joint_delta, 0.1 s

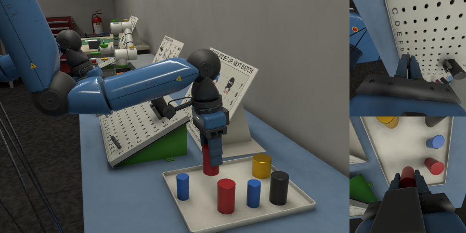R joints 30 8 96 1 -98 -10, 450 -424 100, 9 -3 -100, -35 -94 0, 39. L joints -37 -12 121 2 -89 -92, 359 1 136, 26 -23 -94, 73 -58 35, 11. Torso joints 773. Base. Camera -27 -945 474, 54 76 -36, 81 -59 -4

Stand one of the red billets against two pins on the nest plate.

R500500501500499500461 L397511479464534577489 B500500500
